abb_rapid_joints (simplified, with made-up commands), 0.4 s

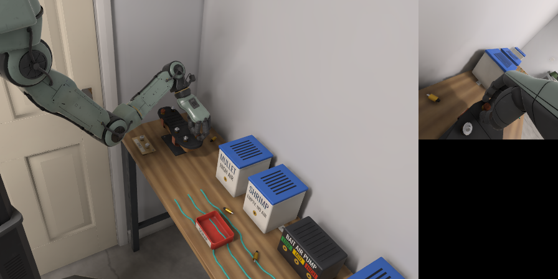R joints -2 30 80 -39 -109 82, 659 -106 120, 0 0 -100, -6 -100 0, 22, tips 19 35 148, 31 76 150, 8 77 150, -13 49 80. Torso joints 749. Base. Camera -297 -788 1014, 66 43 -62, 60 -79 9
MoveAbsJ [-1.8,29.6,80.3,-39.4,-108.9,81.7], v10, fine, tool0;
g_MoveTo 22.0;
Set_thumb [19.4,35.4,148.5];
Set_index [30.6,76.1,150.1];
Set_middle [7.8,76.9,149.9];
Set_ring [-13.3,48.6,79.6];
Set_torso [749.0];
Set_base [0.0,0.0,0.0];

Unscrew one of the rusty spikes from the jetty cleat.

MoveAbsJ [-1.8,29.6,80.2,-39.4,-108.9,81.6], v10, fine, tool0;
g_MoveTo 8.3;
Set_thumb [19.5,42.1,148.5];
Set_index [30.7,66.5,150.2];
Set_middle [7.8,68.4,150.1];
Set_ring [-13.2,48.6,79.8];
